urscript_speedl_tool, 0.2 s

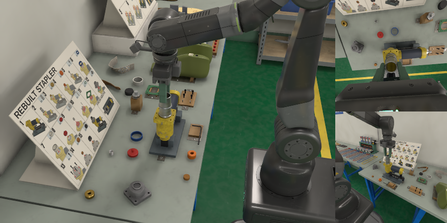R -5 651 899, 0 100 0, 21 0 98, 34. Base. Camera 1673, 0 62 78, 100 -1 0

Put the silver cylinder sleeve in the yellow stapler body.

speedl(in_tool([0.002, 0.000, 0.019, 0.00, 0.00, 0.00]), a=5)
rq_move(189)
set_base([0.000, 0.000, 0.00])
